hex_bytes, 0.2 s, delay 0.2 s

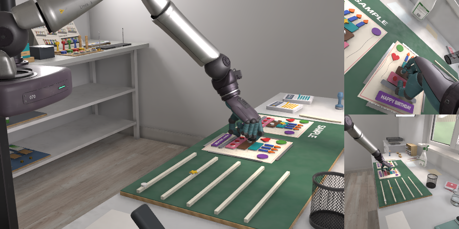R 208 446 1261, -12 99 8, 84 15 -52, 12, tips 17 27 106, 17 66 107, 6 44 73, -10 40 65, -22 39 59. Camera 1216, 0 28 96, 100 1 0

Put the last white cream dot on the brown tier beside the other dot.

5AF78E7F47BE804803E087F87A98227F585182080080182380180081F7FB7F6827
